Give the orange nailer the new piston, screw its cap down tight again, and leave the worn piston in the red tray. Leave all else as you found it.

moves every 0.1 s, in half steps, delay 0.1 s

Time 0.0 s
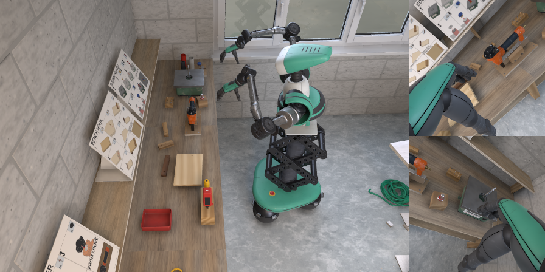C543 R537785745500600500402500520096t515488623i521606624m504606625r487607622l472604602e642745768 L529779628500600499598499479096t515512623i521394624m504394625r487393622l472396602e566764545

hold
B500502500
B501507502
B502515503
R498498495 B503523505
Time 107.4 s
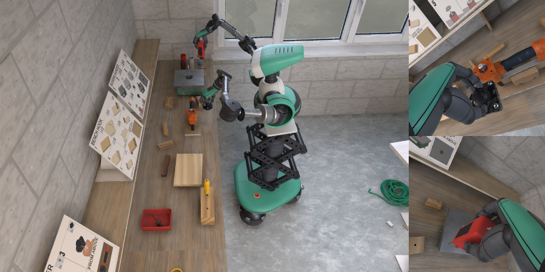C543 R489758747499600500404499528035t519521624i521572626m505571625r488567621l472568609e568765771 L495804654500600500599500516028t515475624i524431625m506432625r490457556l478458551e527756573

L394500495e493510512
L404508496e494508515
L428514498
L456518497
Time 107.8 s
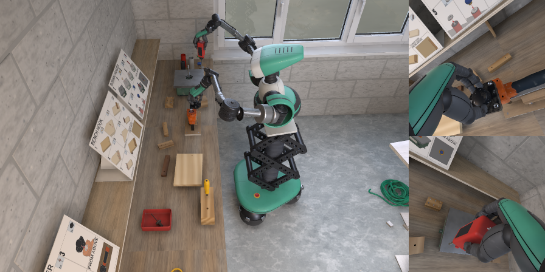C543 R488758747499600500404499528035t519521624i521572626m505571625r488567621l472568609e568765771 L475804654501600500599499516028t515475624i524431625m506432625r490457556l478458551e525758576

L480522498
L494518499
L500510500500502500500
hold
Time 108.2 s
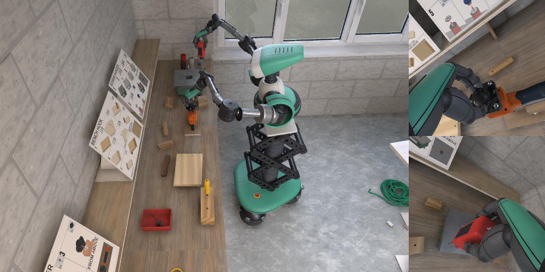C543 R488758747499600500404499528035t519521624i521572626m505571625r488567621l472568609e568765771 L471807653500600500599500516028t515475624i524431625m506432625r490457556l478458551e525760576

hold
hold
L504506500501498503500
L504512500503496504500
L504520500
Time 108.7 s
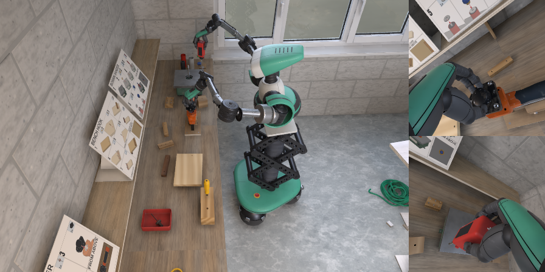C543 R488758747499600500404499528035t519521624i521572626m505571625r488567621l472568609e568765771 L471808653500600500599500516028t515475624i524431625m506432625r490457556l478458551e524760576

L501522498
L501524498
L501520498
L501514498
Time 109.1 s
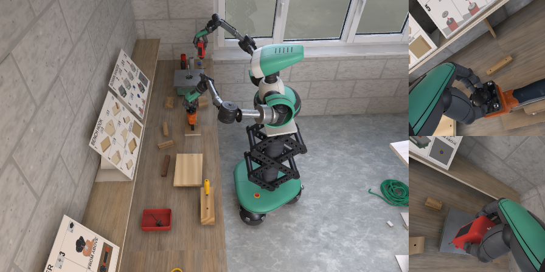C543 R488758747499600500404499528035t519521624i521572626m505571625r488567621l472568609e568765771 L471813654499600501599501517028t515475624i524431625m506432625r490457556l478458551e524762575

L500510500
L502508501
L502508501
hold
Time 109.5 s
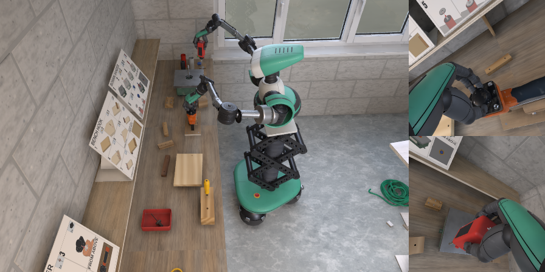C543 R488758747499600500404499528035t519521624i521572626m505571625r488567621l472568609e568765771 L471816654499600501599501517028t515475624i524431625m506432625r490457556l478458551e524764576

hold
L501500498
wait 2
Lt500492498i499503499m500505498
Lt500501500i500501500m500501500
Li500499500m500499500
Lt500501500i500498500m500498500
Lt500501500i500497500m500498500
Lt500502500i500497500m500497500
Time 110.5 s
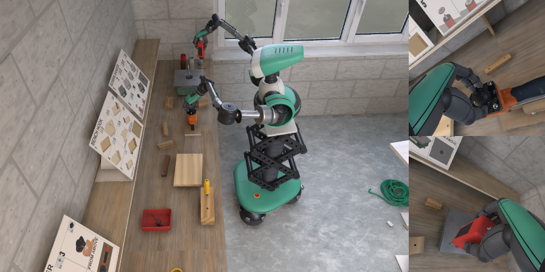C543 R488758747499600500404499528035t519521624i521572626m505571625r488567621l472568609e568765771 L471816654499600501599501517033t515477624i524428625m506430625r490457556l478458551e524764575

Lt500506500i500495500m500494500r500502503l501502502
Lr500503504l500501502
Lr500502507l501502506
Lt500501500l500501504
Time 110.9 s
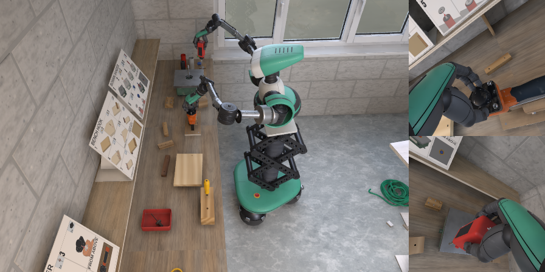C543 R488758747499600500404499528035t519521624i521572626m505571625r488567621l472568609e568765771 L471817654499600501599501517043t515482624i524424625m506425625r490459559l478459553e524764575

L500494500r500501503
L500486500m501500500r500500502l500500502
L503472499r500500502
L503456499r500500502e505476503
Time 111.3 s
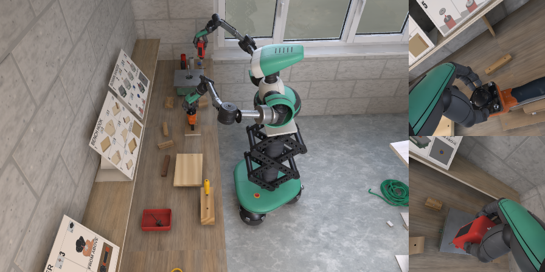C543 R488758747499600500404499528035t519521624i521572626m505571625r488567621l472568609e568765771 L471815654499600501599501517044t515483624i524423625m506424625r490460564l478461557e524764575

L503444499l500500502
L500440500r500500501
L503452499
L501462498
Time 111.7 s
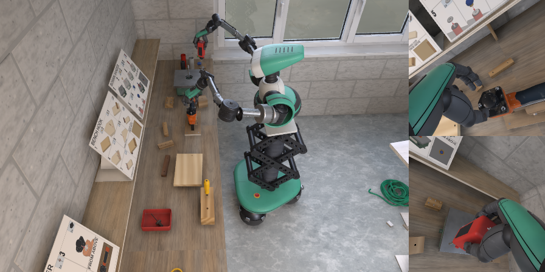C543 R488758747499600500404499528035t519521624i521572626m505571625r488567621l472568609e568765771 L471805654499600501599501517044t515483624i524423625m507424625r490460566l478461559e525759576

L501478498
hold
hold
hold
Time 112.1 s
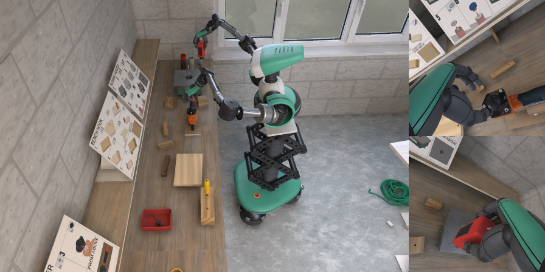C543 R488758747499600500404499528035t519521624i521572626m505571625r488567621l472568609e568765771 L471801653499600501599501517044t515483624i524423625m507424625r490460566l478460560e525758576

R500496491 L501492489t500505500i499495500m500494500
R501498482 L502482476t500511500i499489500m500489500
R501498464 L503468454t500514500i500486500m500486500
R501498448 L505460437e522486446
R497498430500498500500 L506458430503500499500e526484444
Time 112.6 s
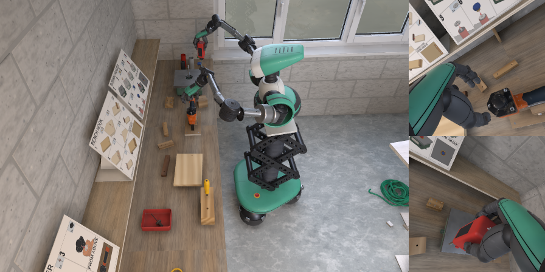C543 R488758743499600500404499528035t519521624i521572626m505571625r488567621l472568609e566764770 L472797648499600501599501517068t515494625i524411625m507412626r490460566l478460560e528756569

R497500418 L507464438507500499500i500499500
R498500412498498499500 L506472451517500498500
R498502412 L506480460530502496500
R498500412498498499500e465476476 L505484462537502495500
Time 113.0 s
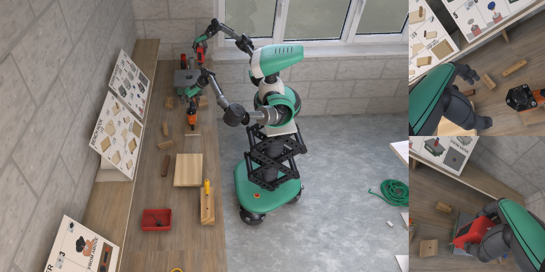C543 R488758729500600500404500527035t519521624i521572626m505571625r488567621l472568609e561762768 L473791637499600506599500517074t515498624i524409625m507409625r490460566l478460560e532756560

R499500410e466474475 L505486462539500496500
R499500410e463474471 L507486463539500496500
R498502412e459476466 L508488464540502494500
R498502412498498499500e459474462 L507488463540502494500
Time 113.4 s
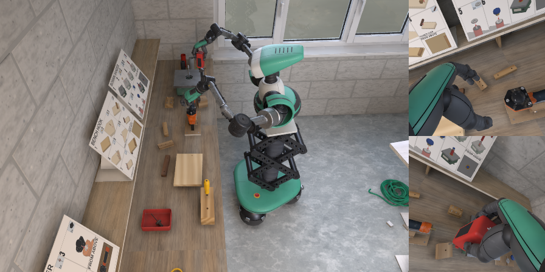C543 R487759709500600499403500526035t519521624i521572626m505571625r488567621l472568609e552756761 L474787630503594535599491515074t515498624i524409625m507409625r490460566l478460560e540764544

R498500412 L507488463540502494500
R498500412 L508490464539502496500
R498500412498498499500t501541484m500487495 L508490464539502496500
R499500410 L508490464539502496500
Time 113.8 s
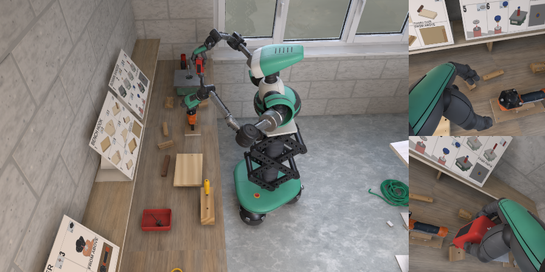C543 R486760694501600499403501525035t519521624i521572626m505571625r488567621l472568609e546752754 L475785625506582556598485511074t515498624i524409625m507409625r490460566l478460560e547769536

R499500410e467472448 L508490464540502494500
R498502412499498502500e479462447 L509490466540502494500
R498500412e482460445 L508490468539502496500
R498502412498498499500e478470440 L509494471539502496500
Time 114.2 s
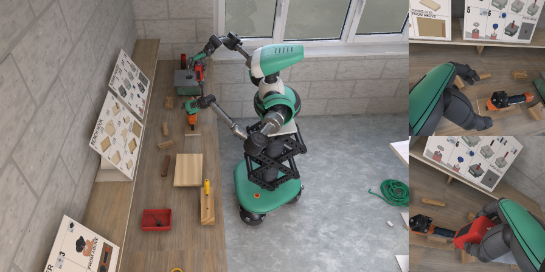C543 R486761674501600498403501524035t518521624i521572626m504571625r488567621l472568609e538744741 L477782618510562578598479504074t515498624i524409625m507409625r490460566l478460560e559777527

R498500412e473478433 L508492473539502496500
R497502414e476482432 L507498474540502494500
R497500414 L505496478540500494500
R499500413499498502500 L508498481539500496500
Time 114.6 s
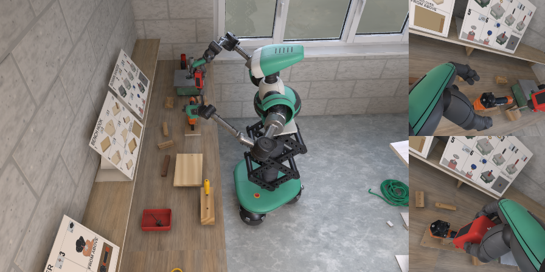C543 R485761656502600498403502523035t518521624i521572626m504571625r488567621l472568609e533740727 L479780614512538592597476497074t515498624i524409625m507409625r490460566l478460560e567781524

R498502415497498501500 L508496486539502496500
R499500427 L511494492531502497500
R499500440 L513492500522500498500
R500498459 L513494514512500500500
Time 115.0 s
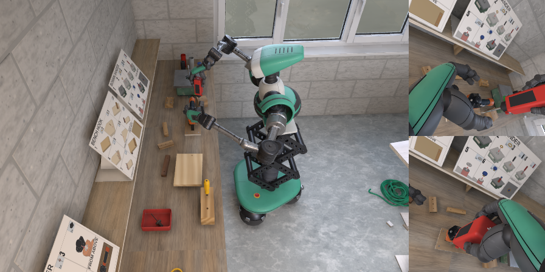C543 R484762642502600497403502523035t518521624i521572626m504571625r488567621l472568609e530739716 L480779611513517598596474491074t515498624i524409625m507409625r490460566l478460560e571783522

R500498475 L510498524
R500498491 L505500521
R501498498
hold
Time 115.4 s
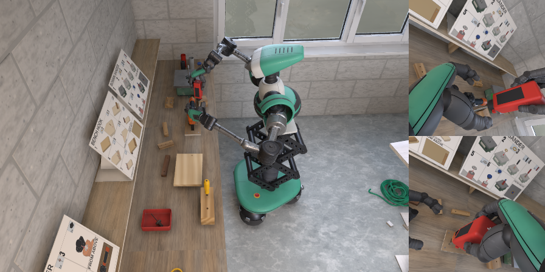C543 R484762636502600497403502523035t518521624i521572626m504571625r488567621l472568609e529739710 L482778615513512598596475490074t515498624i524409625m507409625r490460566l478460560e571784522

hold
hold
hold
L501500510
L502500522
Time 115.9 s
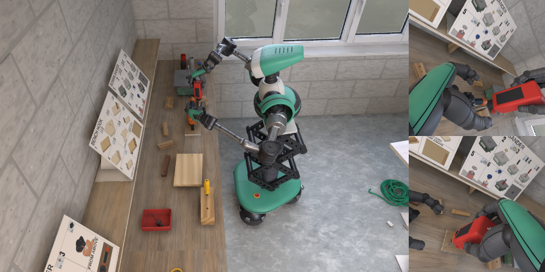C543 R484762635502600497403502523035t518521624i521572626m504571625r488567621l472568609e529739710 L482778615513512598596475490074t515498624i524409625m507409625r490460566l478460560e571784522

L501500539
L503502554e471494512
L503504561
L507502558
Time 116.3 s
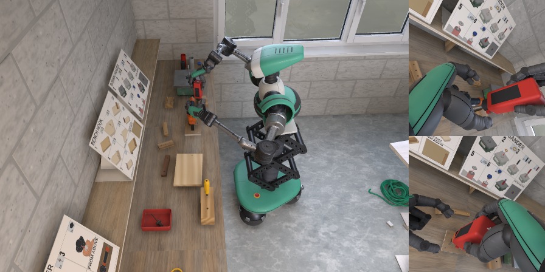C543 R484762635502600497403502523035t518521624i521572626m504571625r488567621l472568609e529739710 L482779623514512598596475490074t515498624i524409625m507409625r490460566l478460560e568784523

L507506554
L507504549
L505504541
L504502530
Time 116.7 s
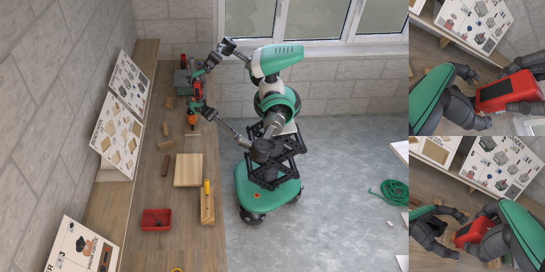C543 R484762636502600497403502523035t518521624i521572626m504571625r488567621l472568609e529739710 L483780634514512598596475490074t515498624i524409625m507409625r490460566l478460560e562783526

L503500515
hold
hold
hold
Lt500495500i500506500m500506500
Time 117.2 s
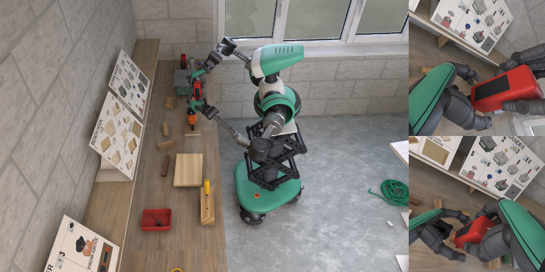C543 R484762635502600497403502523035t518521624i521572626m504571625r488567621l472568609e529739710 L484780637513512598596475490074t515498624i524409625m507409625r490460566l478460560e560782527

Lt500489500i500511500m500511500
Lt500489500i500512500m500512500
Lt500489500i500512500m500512500
Lt501500500i500512500m499500500
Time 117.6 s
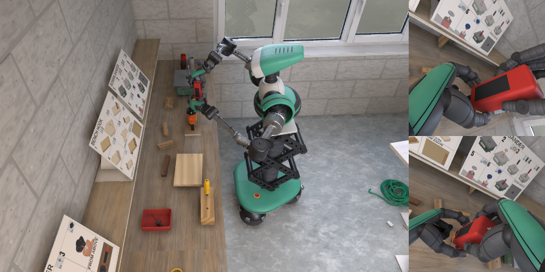C543 R484762636502600497403502523035t518521624i521572626m504571625r488567621l472568609e529739710 L484780637513512598596475490053t515488625i524422625m507419626r490460566l478460560e560782527

Lt500502500i500512500
Lt500495500i499500500m500505499
Lt501483498i499502499m500511498r500500497l501500498
Lt502472495i499506497m500516496
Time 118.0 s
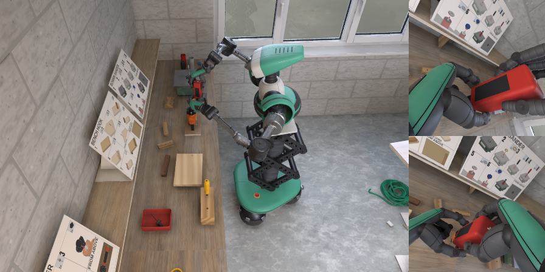C543 R484762636502600497403502523035t518521624i521572626m504571625r488567621l472568609e529739710 L484780637513512598596475490049t515488625i523430625m506419626r490460566l478460560e560782527

Lt503472494i499509497m499516495r500500497l501500497
Lt503471493i499513497m499514497r500500497
Lr500500497l501500498
Lm500514497r500500497l500500498
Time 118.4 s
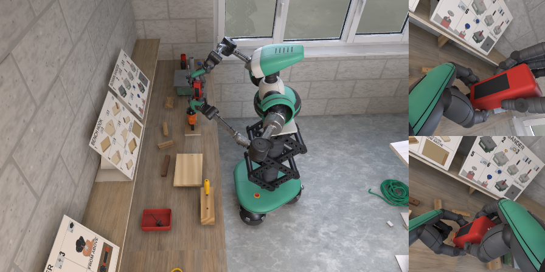C543 R484762636501600497403502523035t518521624i521572626m504571625r488568621l472568609e529739711 L484780637514512598596475490039t514483624i523432625m506427625r490460561l479460556e560782527

Lr500500497l500500498
Ll500500498
Lt503477495i499509498m499510497
Lt501492499i500503499m500503499r500500501l500500501
Lt500501500i500499500m500499500
Lt500501500m500499500
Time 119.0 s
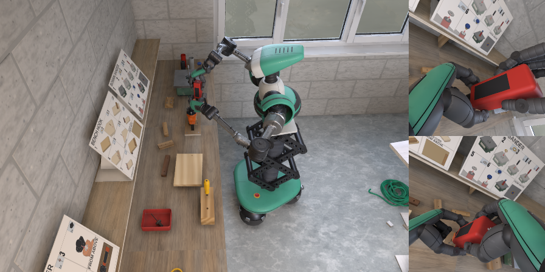C543 R484762636501600497403502523035t518521624i521572626m504571625r488568621l472568609e529739711 L484780637514512598596475490041t514485624i524431625m507427625r490460560l479460555e560783527

Lt500501500i500498500m500498500
Lt500501500i500497500m500497500
Lt500503500i500492500m500494500r500500501l500500501
Lt501508500i500486501m500490500r500500502l500500502
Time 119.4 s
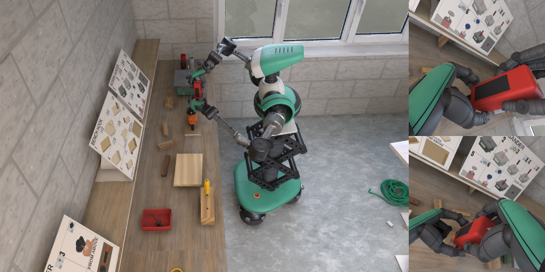C543 R484762636501600497403502523035t518521624i521572626m504571625r488568621l472568609e529739711 L484780637513512598596475490046t514488624i524429625m507424625r490460560l478460555e560782527

Lt501512499i500484500m500488500
Lt501507500r500500502l500500502
Lt500502500i500494500r500500502
Lt500498500r500500502l500500502
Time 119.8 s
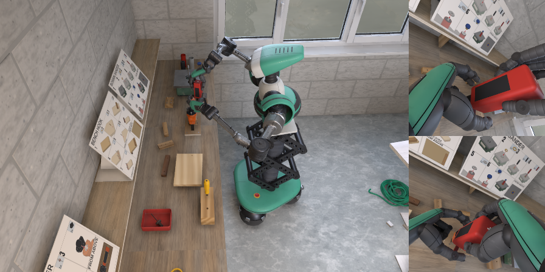C543 R484762636502600497403502523035t518521624i521572626m504571625r488568621l472568609e529739710 L484780637513512598596475490071t515498624i524412625m507412625r490460563l478460557e560782527

Lr500500502
Lr500500502
Ll501501501
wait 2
L501498494
L500498484
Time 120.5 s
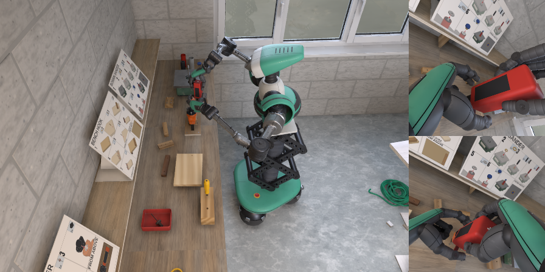C543 R484762636502600497403502523035t518521624i521572626m504571625r488568621l472568609e529739710 L484780637513512598596475490070t515496624i524411625m507411625r490460566l479461560e560782527

L497496469
L494496456
L494496444
R499496502500498500500 L492502439
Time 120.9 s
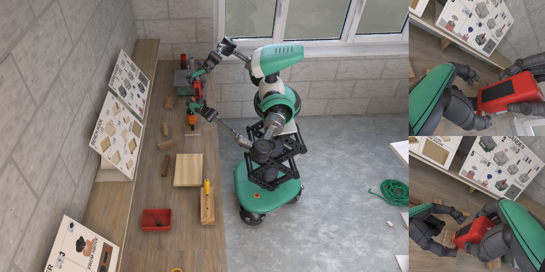C543 R484762636502600497403502523035t518521624i521572626m504571625r488568621l472568609e529739710 L483779630513512598596475490070t515496624i524411625m507411625r490460566l479461560e563783525

R492496507500490500500 L495510443493500505500
R483496514500482500500 L495516451486498513500
R471498523500472500500e500512534 L496524461481496517500
R466498529500466500500e499516540 L496532466479496518500e524492490
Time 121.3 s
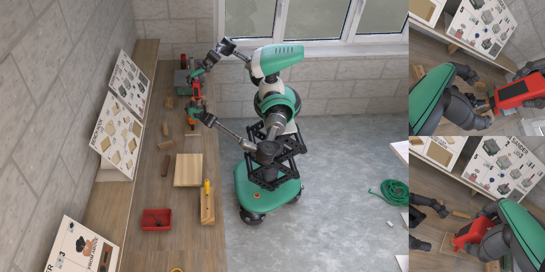C543 R481762638502600497401502511035t518521624i521572626m504571625r488568621l472568609e529740714 L481783618511520597598481493070t515496624i524411625m507411625r490460566l479461560e570784523

R462498532500462500500e498520542 L498536467479496518500
R464498528501462503500 L498534467478496520500
R469506524501466503500 L499536468479496518500
R475512521500472500500 L498534470480496516500
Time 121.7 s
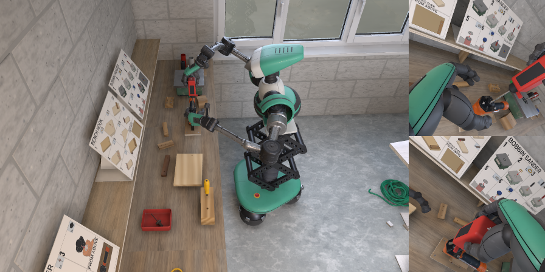C543 R474762643502600498401502489035t518521624i521572626m504571625r488568621l472568609e528743720 L480790612505534594600492497070t515496624i524411625m507411625r490460566l479461560e573783522

R484518512498484499500 L499524477486496513500
R493520505 L499516486491498509500
R500516500
hold
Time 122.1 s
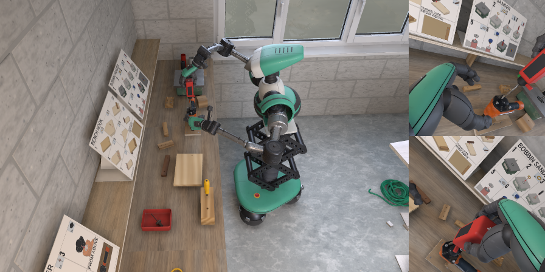C543 R471767645502600498402502479035t518521624i521572626m504571625r488568621l472568609e527748724 L480795608501542591600500500070t515496624i524411625m507411625r490460566l479461560e577782521

hold
hold
R502504501
R504512502
R503518504503500499500
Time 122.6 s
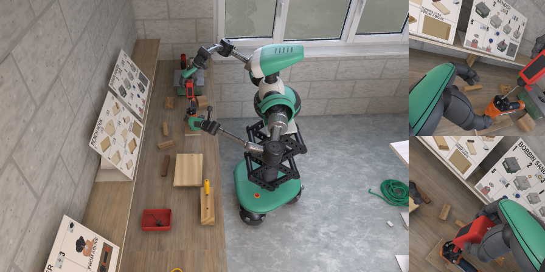C543 R471768645502600497402502479035t518521624i521572626m504571625r488568621l472568609e527748725 L480795608501542591600499500070t515496624i524411625m507411625r490460566l479461560e577782521

R502516501
R500510500
hold
hold
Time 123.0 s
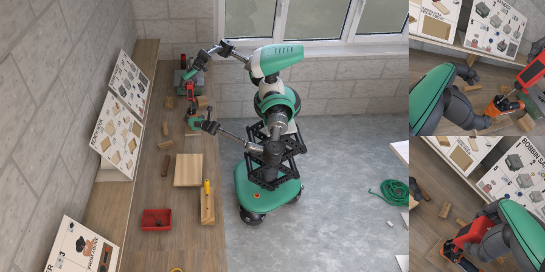C543 R471771645503600499402502479035t518521624i521572626m504571625r488568621l472568609e527750725 L480795608501542591600499500070t515496624i524411625m507411625r490460566l479461560e577782521

R502496501
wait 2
R501500498
R501504498
R501508498
R500512500
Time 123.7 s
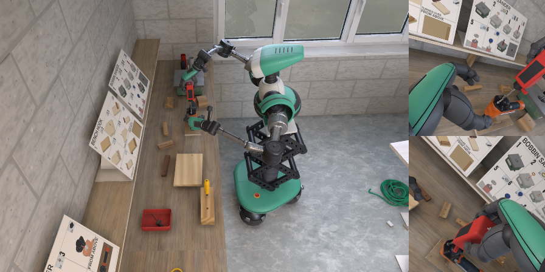C543 R471772645503600499402502479035t518521624i521572626m504571625r488568621l472568609e527750725 L480795608501542591600499500070t515496624i524411625m507411625r490460566l479461560e577782521

R502516501
R502518501
R502524501
R500528500r500495499
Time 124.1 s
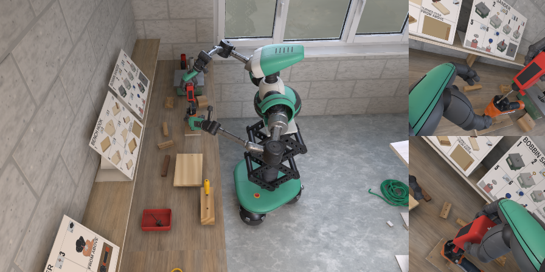C543 R472773645502600498402501479035t518521624i521572626m504571624r488567621l472568609e526751726 L480794608501542591600500500070t515496624i524411625m507411625r490460566l479461560e577782521

R497528501
Rm500489497r500496500
hold
hold
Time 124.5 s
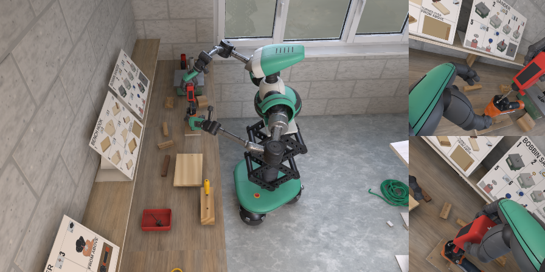C543 R472774645501600498402501479035t518521624i521572625m504571624r487567621l472568609e526751726 L480794608501542591600500500070t515496624i524411625m507411625r490460566l479461560e577782521

hold
hold
hold
hold
